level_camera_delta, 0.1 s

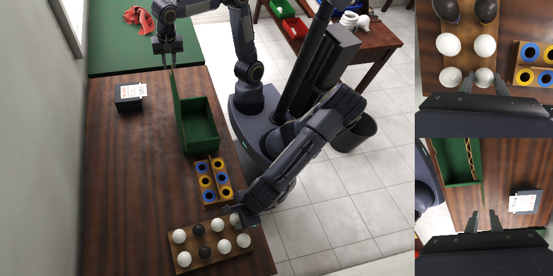R -118 704 821, 1 100 0, -98 1 -22, 25. L 143 886 261, -20 98 -4, -23 -1 97, 44. Camera 944, 4 83 56, 100 -5 0

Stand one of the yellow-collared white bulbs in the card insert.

R500500500 L500489500500500500498
